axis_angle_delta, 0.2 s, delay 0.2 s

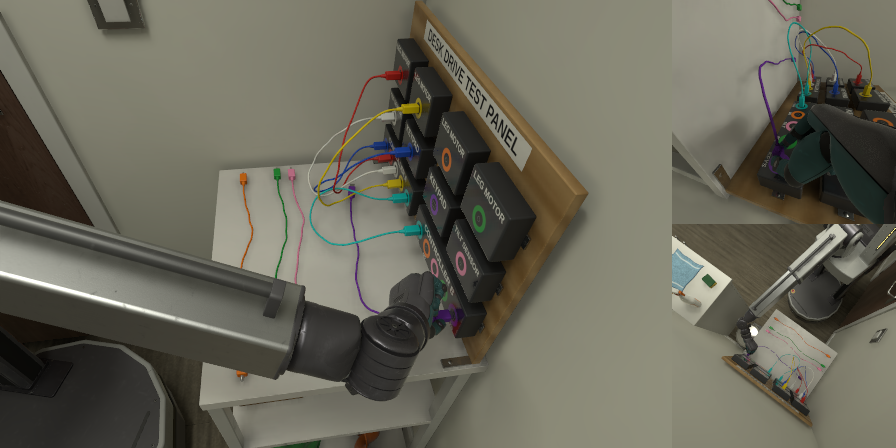R 886 162 90, 71 25 -66, -33 94 0, 0, tips 17 36 121, 16 61 122, 7 33 71, -8 29 65, -17 31 57. Base. Camera 758 -191 644, -7 69 -72, 99 13 2

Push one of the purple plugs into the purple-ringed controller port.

position: 1.0 0.1 -0.1; rotation: -0.11 -0.57 -0.82 0.2; thumb: 0.3 3.5 -1.9; index: 0.8 -3.9 -2.0; middle: 0.0 0.0 -0.1; ring: 0.0 -0.1 -0.1; little: 0.1 0.0 0.1
base: 0.0 0.0 0.0
